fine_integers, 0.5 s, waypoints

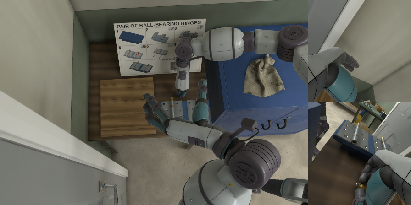R 609 -423 0, 1 0 -100, -13 99 0, 8, tips 24 38 133, 27 77 135, 9 54 93. L 616 -146 707, 43 -82 -37, -85 -51 14, 119, tips 21 14 152, 30 -130 154, 6 -130 154. Base. Camera 602 88 1385, 8 -27 -96, -96 -29 0
60901,-42296,-18,-2072,31292,-30,770,2439,3778,13350,2666,7730,13534,864,5445,9254,61605,-14607,70696,19342,-9722,11968,11900,2145,1353,15194,2992,-12959,15360,580,-13010,15448,0,0,0

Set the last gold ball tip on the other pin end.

60905,-42328,9,-2070,31290,-32,0,2445,4263,13357,2767,6910,13544,865,5454,9224,61629,-14604,70699,19395,-9677,11926,11900,2133,1348,15194,2993,-12955,15362,573,-13005,15449,37,-16,3
